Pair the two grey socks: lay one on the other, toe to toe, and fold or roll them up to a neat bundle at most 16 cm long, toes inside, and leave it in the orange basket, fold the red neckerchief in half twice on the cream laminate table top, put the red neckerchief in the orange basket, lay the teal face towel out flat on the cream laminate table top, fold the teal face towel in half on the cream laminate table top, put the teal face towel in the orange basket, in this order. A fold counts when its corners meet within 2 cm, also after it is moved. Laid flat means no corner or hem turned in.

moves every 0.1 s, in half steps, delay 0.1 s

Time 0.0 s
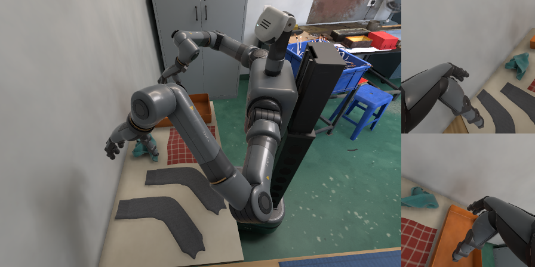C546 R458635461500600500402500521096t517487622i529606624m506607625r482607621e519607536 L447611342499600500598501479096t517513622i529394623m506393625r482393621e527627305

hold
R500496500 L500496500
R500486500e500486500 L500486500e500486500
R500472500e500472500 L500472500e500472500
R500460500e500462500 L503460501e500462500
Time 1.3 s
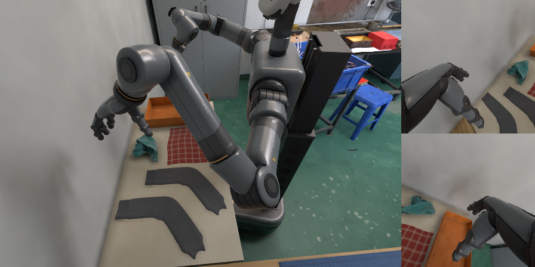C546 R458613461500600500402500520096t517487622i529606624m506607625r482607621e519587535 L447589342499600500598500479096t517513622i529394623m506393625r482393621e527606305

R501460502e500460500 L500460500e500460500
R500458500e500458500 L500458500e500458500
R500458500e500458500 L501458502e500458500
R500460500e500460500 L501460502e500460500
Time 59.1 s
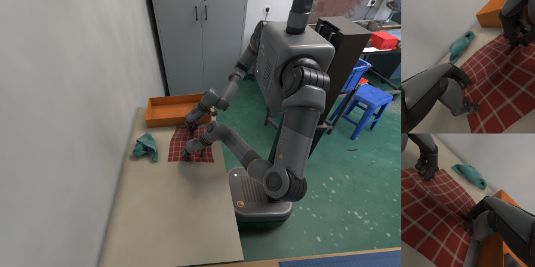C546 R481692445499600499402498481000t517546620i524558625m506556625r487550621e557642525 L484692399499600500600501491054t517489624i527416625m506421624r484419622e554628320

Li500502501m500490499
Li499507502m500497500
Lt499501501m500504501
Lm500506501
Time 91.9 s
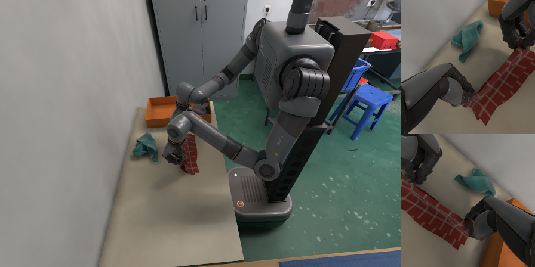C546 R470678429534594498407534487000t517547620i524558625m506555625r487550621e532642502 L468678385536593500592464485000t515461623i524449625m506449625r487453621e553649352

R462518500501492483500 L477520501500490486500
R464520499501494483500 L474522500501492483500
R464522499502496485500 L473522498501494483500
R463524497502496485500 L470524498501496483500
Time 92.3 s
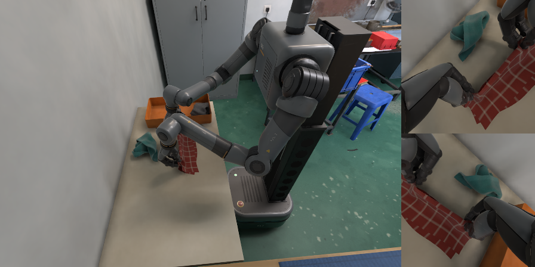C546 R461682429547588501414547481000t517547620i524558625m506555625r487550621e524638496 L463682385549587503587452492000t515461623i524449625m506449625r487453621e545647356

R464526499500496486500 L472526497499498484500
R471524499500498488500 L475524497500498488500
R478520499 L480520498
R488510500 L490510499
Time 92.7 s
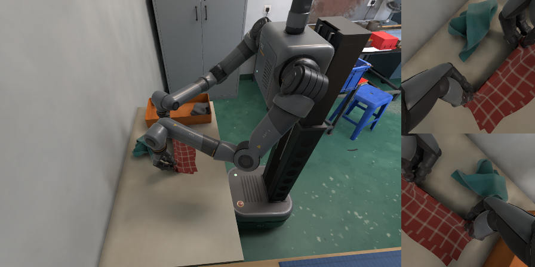C546 R455687428556583503419556479000t517547620i524558625m506555625r487550621e517633489 L458687385558581505581442494000t515461623i524449625m506449625r487453621e536643359

L500504500500500500500
hold
R502500499500500500500
hold
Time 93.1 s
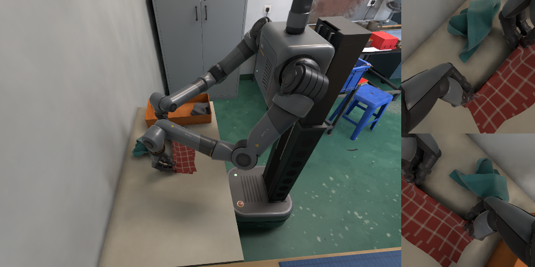C546 R453689428557582503420556479000t517547620i524558625m506555625r487550621e517632488 L456689385559580505581441494000t515461623i524449625m506449625r487453621e534643359

R500500500 Lt507466483
Rt502512494i499486494m500496496r500505500 Lt505477489i499512494m500504496r499494501
Rt501492502i500502499m500507499r499511500 Lt503499498i501494500m500489500r499487501
Rt500477504i501512500m500515500r498520500 Lt502516501i502481500m500484500r498478500
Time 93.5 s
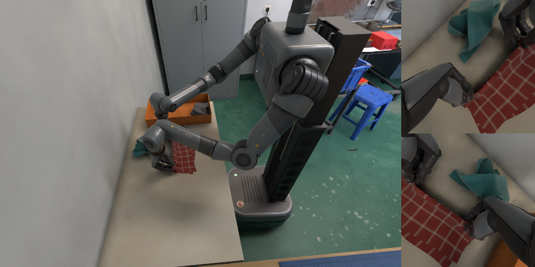C546 R453689428557582503420557479000t517547620i524558625m506556625r487550621e517632487 L456689385559581505581441494000t515461623i524449625m506448625r487452621e534643359

Rt500473504i501514500m500514500 Lt502520501i502480500m500486500
Rm500511500r499511500 Lt501519501i502483499m500487500
Rt500491501i500505500r500505500 Lt500508500i501493499m500493500r499495499
Rt500498500 Li500498500m500493500
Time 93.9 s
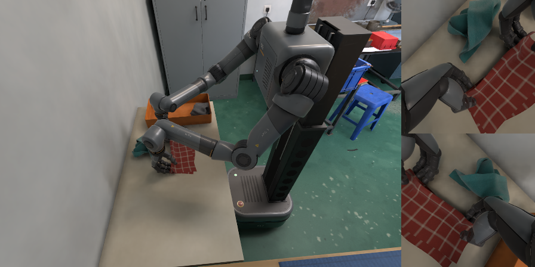C546 R453689428557582503420557479030t517523624i526571625m506570624r485569621e517632488 L456689385559581505581441494029t517477624i526430625m506433624r485431621e534643359

Lt500499500i500501500r500498500
Rt500501500 Lt500499500m500495500
Lm500495501
Lm500494501
L500502500m500494502
R497500499500500504500 L497502499500500504500
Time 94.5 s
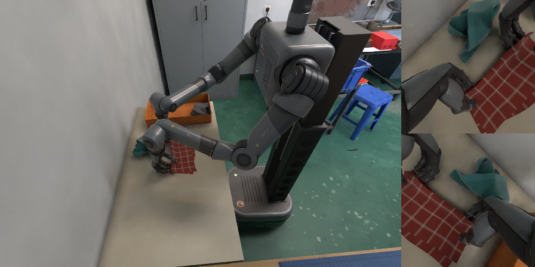C546 R453689428557582503420557479034t517522624i526572625m506572624r485572621e517632488 L456689385559581505581442494033t517478623i526428624m506429623r485428621e534643359

R494498499498500508500 L496500500501500509500
R494498499499500513500 L494500499500500512500
R494498499500500514500 L494500499499500513500
R496500500500500514500 L494500499498500515500m500498501
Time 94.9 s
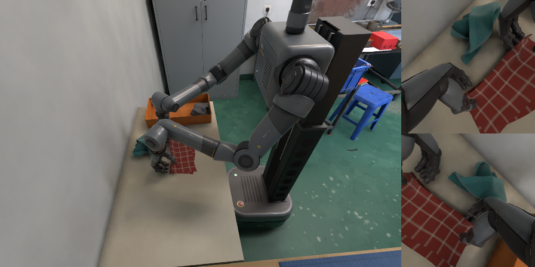C546 R452689428551586503416551479034t517522624i526572625m506572624r485572621e518633489 L455689385553585505585447494034t517478623i526428624m506426625r485428621e536644358

R494498499497500514500 L496498500498500515500
R494498499499498513500 L493498500500500514500m500501500
R494498499500498514500 L493498500500500514500m500502499
R493500500498500515500 L494500499498500515500m500503499
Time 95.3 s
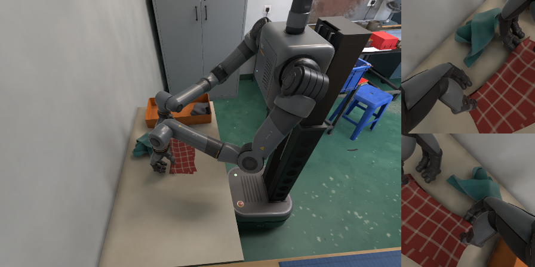C546 R450689428543590502412543478034t517522624i526572625m506572624r485572621e520635492 L453688385544590504590456495035t517478623i526428624m506425626r485428621e540645357

R493500500498500515500 L493500500498500515500m500503499
R493500500499500517500 L493500500499500517500
R492500498499500517500 L490500499499502517500m500501500
R490502499499500517500e507504515 L490502499499500517500
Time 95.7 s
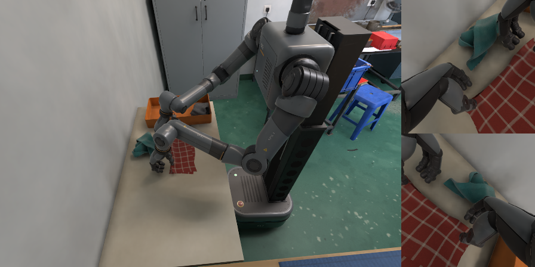C546 R448688428532595501408532477034t517522624i526572625m506572624r485572621e522637494 L451689384533594503594467495033t517478623i526428624m506428624r485428621e544647356

R490502499499500517500 L490502499500500519500
R488500500497500518500 L490502499500500519500
R490500499497500518500 L490500499497500518500
R490498499499500517500 L488498500497500518500
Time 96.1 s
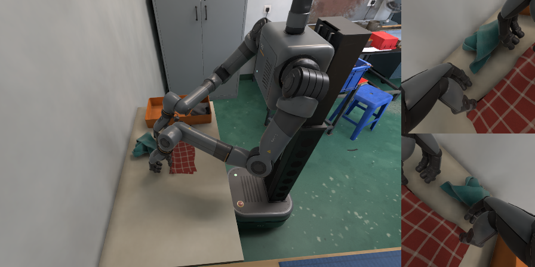C546 R445689427518598500404517477034t517522624i526572625m506572624r485572621e524638497 L448689384519598502598481495033t517478623i526428624m506428625r485428621e548648355

R492494498500500519500 L490492499499500517500
R496472500498500520500 L494472499499500522500
R507454503498500523500 L508454497499500524500
R540460510495502527500 L543460494500500526500
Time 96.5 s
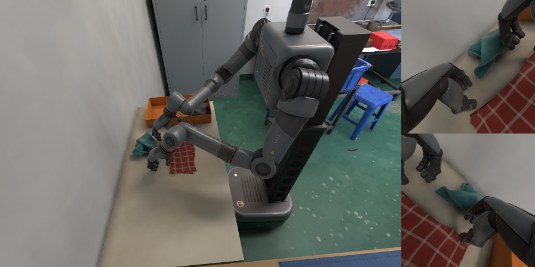C546 R443685427504600499403503477034t517522624i526572625m506572624r485572621e527639499 L446685384504600501600496495033t517478623i526428624m506428625r485428621e552650354

R574476520494502528500 L578476489501502528500
R593490524494502528500e591526561 L596490487500502531500
R596496525495502527500e596520558 L600496486500502531500
R590502523494500525500e595514549 L596502487502500525500
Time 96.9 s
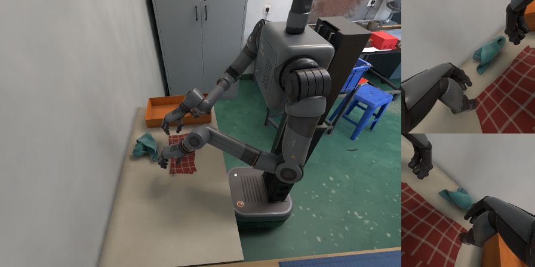C546 R458680431483598496404482479034t517522624i526572625m506572624r485572621e541644510 L461680382482598501598518494033t517478623i526428624m506428625r485428621e573652350

R581502520495500522500e589508541 L585502489502500522500
R562502515496500517500e568502528 L564502493502502518500
R542502511498502511500e545500519 L543502494500502512500
R520504506e523500509 L521504496499500506500
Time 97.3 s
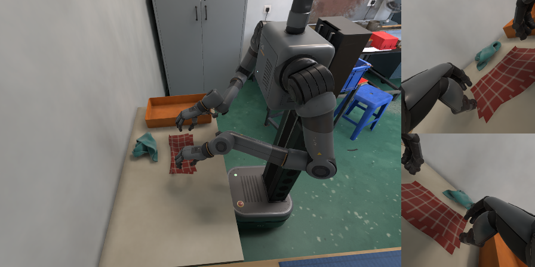C546 R473680435468595492408467480034t517522624i526572625m506572624r485572621e559646519 L477680380467594502594533494033t517478623i526428624m506428625r485428621e599648351

hold
hold
R499500498
R502502499 L502502499
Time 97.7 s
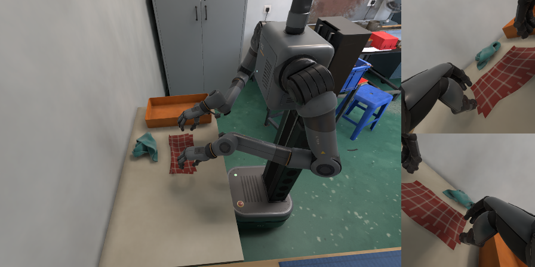C546 R474680436467594492408466480034t517522624i526572625m506572624r485572621e562646520 L478680379466594502594534494033t517478623i526428624m506428625r485428621e604647352

R500518500501500502500 L503518501
R500536500 L506536501502500499500
R500540500 L507540503
R499534503 L507536503
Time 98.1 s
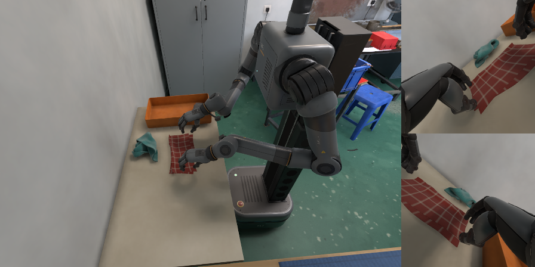C546 R474685435467594493408466480034t517522624i526572625m506572624r485572621e562647519 L479685380466594503594534494033t517478623i526428624m506428625r485428621e604647353

R501526502 L504526502
R500518500 L501518502
R500510500 L500510500
R500504500 L500508500
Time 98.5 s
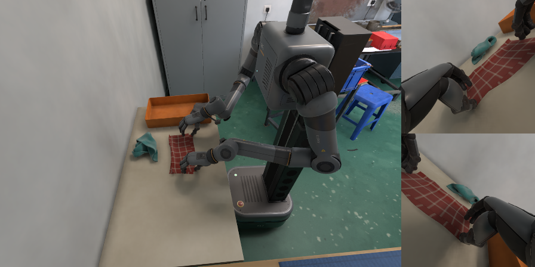C546 R474690436467594493408466480033t517522624i526572625m506572624r485572621e564647518 L480690380466594503594534494033t517478623i526428624m506428625r485428621e605647356

R500504500 L499506498
hold
R497504499
Lt500502501
Rt500498500
Lt500503501
hold
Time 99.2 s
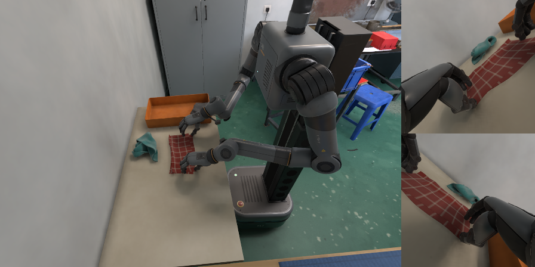C546 R474690436467594493408466480033t517523623i526572625m506572624r485572621e564648518 L480690380466594503594534494032t517477624i526428624m506428625r485428621e605647356

R498504501 L499504498
R498504504t499497500 L500504496t500503500
R497504507 L500504493
L500504493t499504500
R499502506 L500504493
R500502507t499497501 L500504493
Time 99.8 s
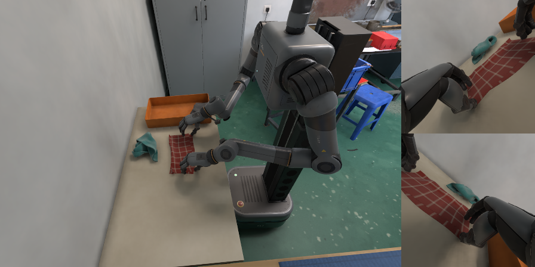C546 R474690436467594493408466480033t517523623i526572625m506572624r485572621e564647518 L480690379466594503594534494032t518477623i526428624m506428625r485428621e605647355

R500504507t499497501 L500504493
R499504506t499497501 L500504493
Lt498504500
hold
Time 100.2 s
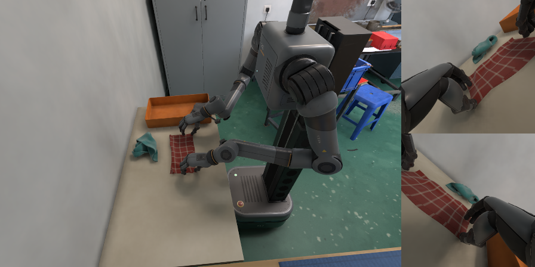C546 R474690437467594493408466480033t517523624i526572625m506572624r485572621e564647519 L480690378466594503594534494033t518478623i526428624m506428625r485428621e605647354

hold
R499494503 L501492497t498503501
R499480503t499496501 L502478499
R498462501t500498500 L500462500t500500501
R500454500t500501500 L500454500t501497500
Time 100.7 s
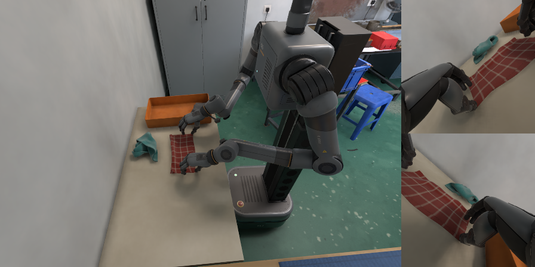C546 R474689438467594493408466480035t516520624i526572625m506572624r485572621e564647520 L480689378466594503594534494036t516481624i526428624m506428625r485428621e605646354

R500460500t501503499 L500458500
R499470498 L500472500
R499484498 L500486500
hold
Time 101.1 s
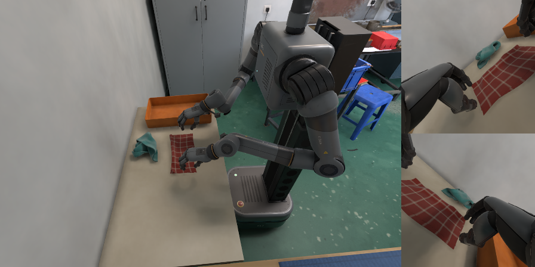C546 R474680438467594493408466480034t517522624i526572625m506572624r485572621e563646521 L480680378466594503594534494034t516479624i526428624m506428625r485428621e605645351

hold
L500500500
R500500500500498500500t500497500i500503499m500503500r500504500 L499500498
R500498496502494499500t500493500i501506499m500506500r499507500 L495498496502500499500
R497498492503488498500i501506500 L492494491505502497500
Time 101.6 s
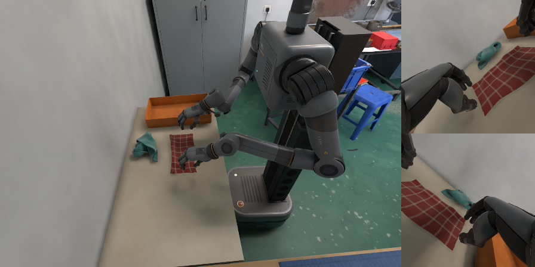C546 R474679438467594493408466479036t517521623i526573624m506574624r485573621e563646521 L480679378466594503594534494034t516479624i526428624m506428625r485428621e605645351

R495498484504480495500e467484516 L485490484510504494500
R492496479506474494500e456478521 L481488477514506491500
R491494475505468492500 L478484473516508488500
R491492475506466491500 L476482473518510487500
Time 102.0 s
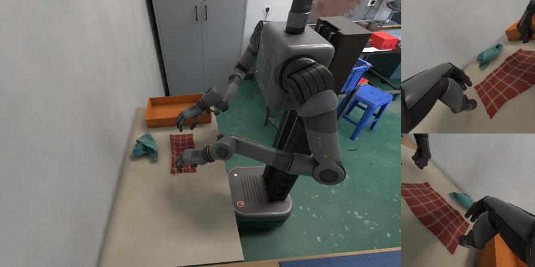C546 R473679434471595491412470464046t517515623i526578625m506578624r485578621e557643523 L477677374472595511595529493034t516479624i526428624m506428625r485428621e600644343

R490492473506466491500 L476480473517510489500
R490494473506464491500 L475482471517508489500
R490494473506464491500 L475482471518508487500
R490494473506464491500 L475482471518508487500
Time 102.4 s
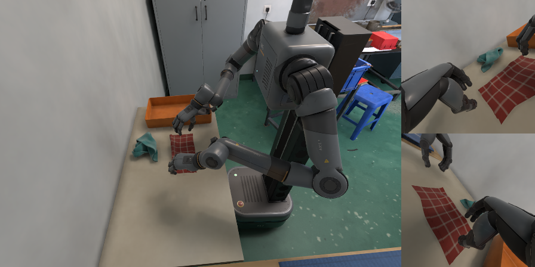C546 R471677428480597490423478440046t517515623i526578625m506578624r485578621e544637526 L472673369481595525597522490034t516479624i526428624m506428625r485428621e591637329

R490494473506466491500 L477484472518508487500
R492494472506466491500 L477484472517508489500
R492496472506464491500 L476482473517508489500
R493498474506464491500 L477482474517508489500
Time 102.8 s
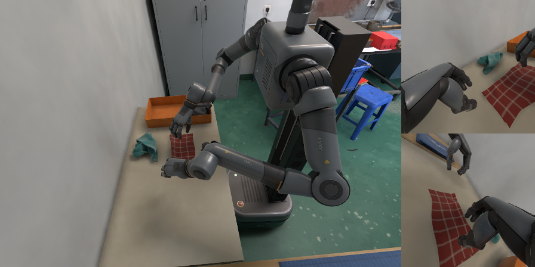C546 R469676422488599491440486421046t517515623i526578625m506578624r485578621e531628526 L467669363492592538598514486034t516479624i526428624m506428625r485428621e583629318

R494500475505466492500 L478484476516508488500
R495502477504468495500 L482488478514508489500
R498504478504470495500e453458478 L482488478514506491500
R499506479504470495500 L483488480514506491500
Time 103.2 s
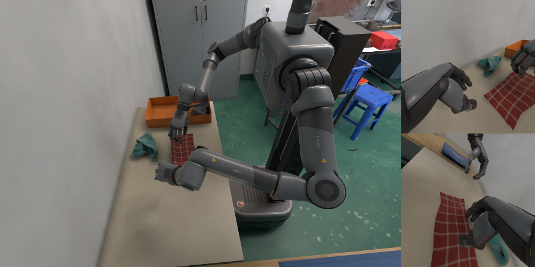C546 R468677416495600493461491408046t517515623i526578625m506578624r485578621e519618523 L463666358502588548598508481034t516479624i526428624m506428625r485428621e575624314

R499508479505470497500 L484488482512506490500
R501510478506470498500 L484488482511506491500e472490497
R501512478505470497500 L484490482510506494500
R502516480505470497500 L485490484510504494500
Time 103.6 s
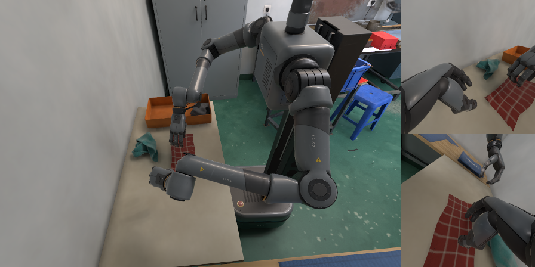C546 R468679412498600496483496402046t517515623i526578625m506578624r485578621e510611517 L460663355510583555597504477034t516479624i526428624m506428625r485428621e568622313

R502514480504472500500 L486490485512504493500
R503514482504474500500 L486490485510504494500
R501510487502478499500 L488492489507504496500
R502506492502486499500 L493494493504504495500
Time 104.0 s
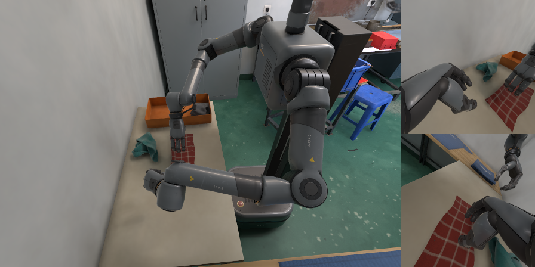C546 R468682408500600499503499400046t517515623i526578625m506578624r485578621e505608509 L457661351515578561597501474034t516479624i526428624m506428625r485428621e563622314

hold
R501500497500498500500
R500500500
hold
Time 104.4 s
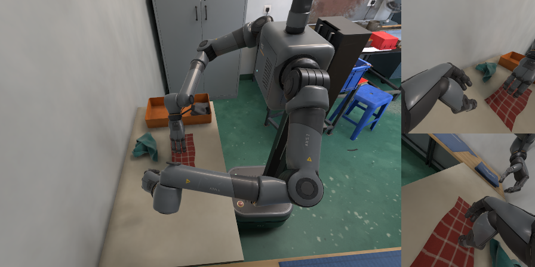C546 R468682407500600499508499400046t517515623i526578625m506578624r485578621e504609506 L456660351518577562596500473034t516479624i526428624m506428625r485428621e560622314

R500504500
R498524501500498500500
R497544499
R499546498500498500500
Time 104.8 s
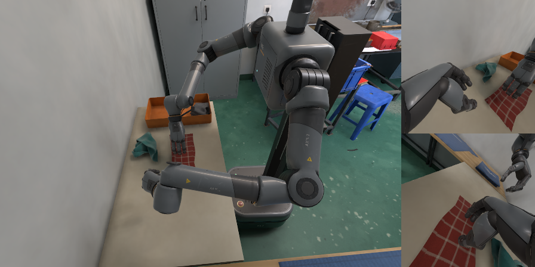C546 R468686407500600499509499400046t517515623i526578625m506578624r485578621e505610505 L456661351517577562596500473034t516479624i526428624m506428625r485428621e560622314

R502534499
R501520502
R500510500
R501508502
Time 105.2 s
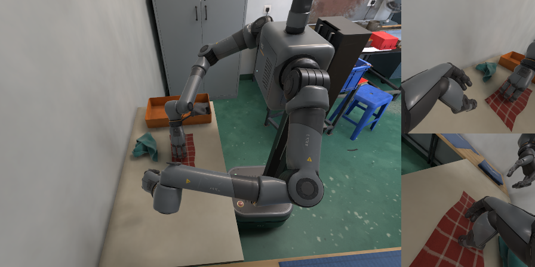C546 R468692407500600499509499400046t517515623i526578625m506578624r485578621e506613503 L456661351517577562596500473034t516479624i526428624m506428625r485428621e560622314

R501510502
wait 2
Rt500506500i500495500m500496500r500495500
R499508503
Rm500496500r500495500
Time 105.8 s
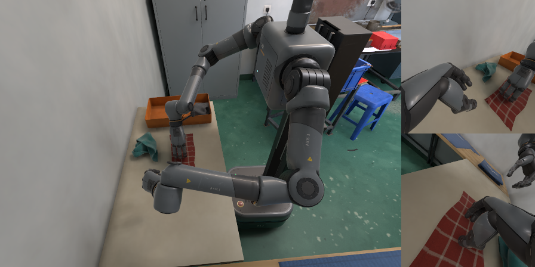C546 R468692407500600499509499400046t517515623i526578625m506578624r485578621e506613503 L456660351517577562596500473034t516479624i526428624m506428625r485428621e560622314

Rt500505500i500495500m500496500r500494500
R501508502i500495500m500496500r500494500
Rt500504500m500496500r500494500
R501506502t500504500i500495500m500496500r501494500
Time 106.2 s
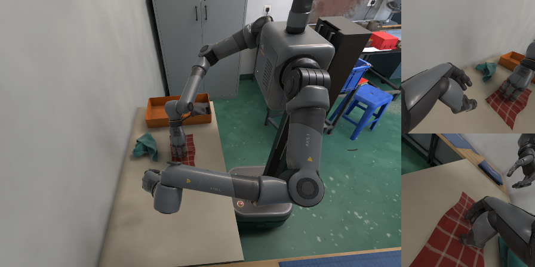C546 R468692407500600499509499400037t517519623i526573625m506573624r485571621e506613503 L456660351517577562596500473034t516479624i526428624m506428625r485428621e560622314

Rt500504500i500495500m500496500r501494500
R501508502t500505500i500495500m500496500r501494500
Ri500495500m500496500r501494500
Rt501505500i500495500m500496500r501494500
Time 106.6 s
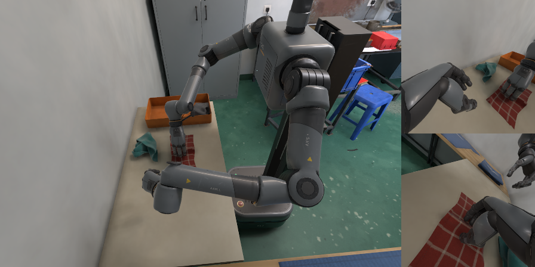C546 R468692406500600499509499400028t516522624i525567625m506567624r486563621e506613503 L456660351517577562596500473034t516479624i526428624m506428625r485428621e560622314

Rt501505500i500495500m500496501r501494500
Rt501506500i500495500m500496501r501494500
Rt500506500i500495500m500495500r501494499
Rt500506500i500495500m500494500r501494499
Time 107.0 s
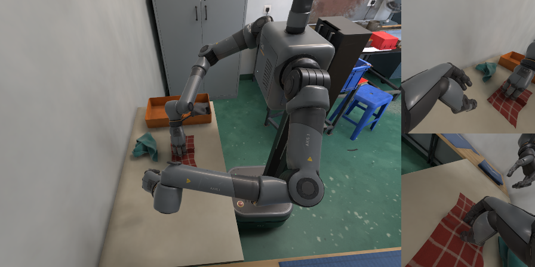C546 R468692406500600499509499400019t516526624i525562625m506562625r487556622e506613503 L456660351517577562596500473034t516479624i526428624m506428625r485428621e560622314

Rt500506500i499495500m500495500r501494500
Rt500506500i499495500m500495500
R499508503t501507500i499494500m500494500r500497500
Rt501505500i499494500m500494500
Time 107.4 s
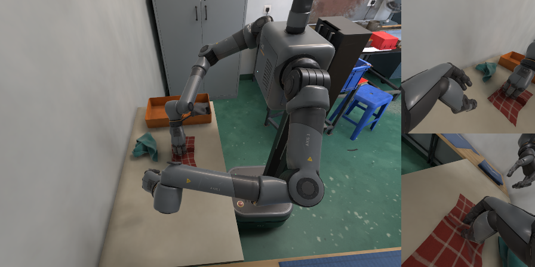C546 R468692406500600499509499400008t516531624i524556625m506556625r487549621e506613503 L456660351517577562596500473034t516479624i526428624m506428625r485428621e560622314

Rt501502499i499493499m500494499
R501508502t500503499
Rt501517495i499491497m500496498
Rt503529489i499485493m500493496
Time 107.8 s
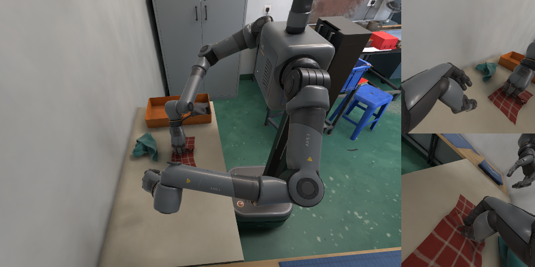C546 R468692406500600499509499400001t517533624i524551625m506551625r487548621e506613503 L456660351517577562596500473034t516479624i526428624m506428625r485428621e560622314

Rt505538482i498480490m500490494
hold
hold
hold
R501486502
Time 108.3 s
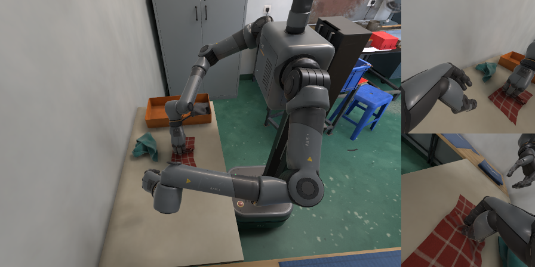C546 R468692406500600499509499400000t517536624i524551625m506552625r487548621e506613503 L456660351517577562596500473034t516479624i526428624m506428625r485428621e560622314

R501470502
R498446501
R500428507
R497422521503500501500
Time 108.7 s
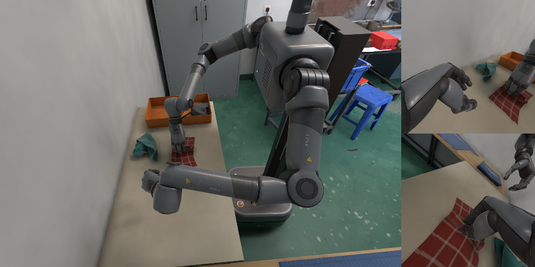C546 R468686407500600499509499400000t517536624i524551625m506553625r487548621e505611505 L456661351518577562596500473034t516479624i526428624m506428625r485428621e560622314

R498426539
R495436560503502498500e508458554
R494448577504502500500e515456561
R493452587504500500500
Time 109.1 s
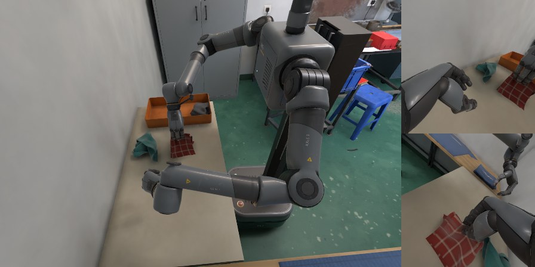C546 R468670415500600501509501400000t517536624i524551625m506553625r487548621e505603514 L456661351517577562596500473034t516479624i526428624m506428625r485428621e560622314

R494456589504500500500
R495468581506502498500
R495486567509502499500
R497518533512500500500
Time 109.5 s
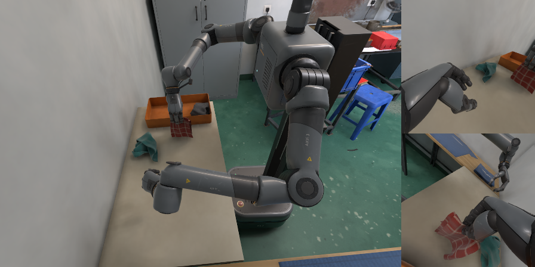C546 R466661433499600504508504400000t517536624i524551625m506553625r487548621e511595527 L456660351517577562596500473034t516479624i526428624m506428625r485428621e560622314

R499546498513500499500
R502550473514500500500
R503540460514500503500
R505530452514500503500e471508450
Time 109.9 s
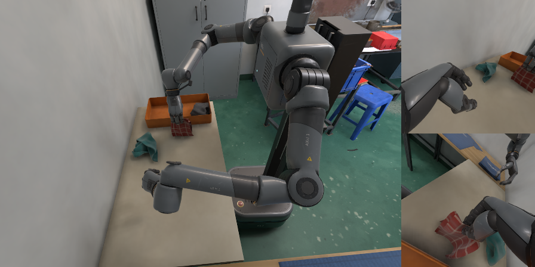C546 R466668435499599513507514401000t517536624i524551625m506553625r487548621e510597525 L456661351517577562596500473034t516479624i526428624m506428625r485428621e560622314

R506526449513500501500e469506444
R504530446514500500500
R504536443515500502500
R505540440514500503500
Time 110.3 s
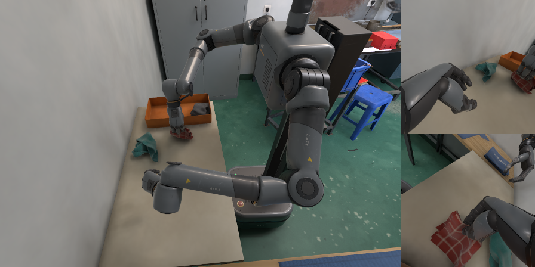C546 R467674425499597524507524403000t517536624i524551625m506553625r487548621e503599513 L456660351517577562596500473034t516479624i526428624m506428625r485428621e560622314

R505542440513500501500
R505540445510500501500
R503538448508500502500
R503534453507500503500
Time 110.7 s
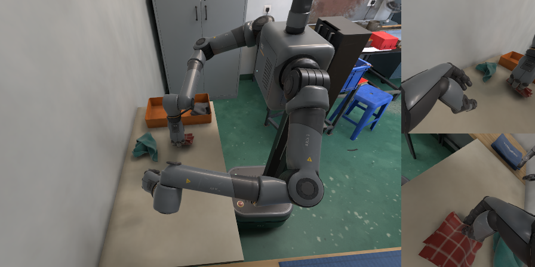C546 R468683413498594533507533406000t517536624i524551625m506553625r487548621e500604497 L456661351517577562596500473034t516479624i526428624m506428625r485428621e560622314

R504530457506498501500
R503524463
R502516470
R502508485
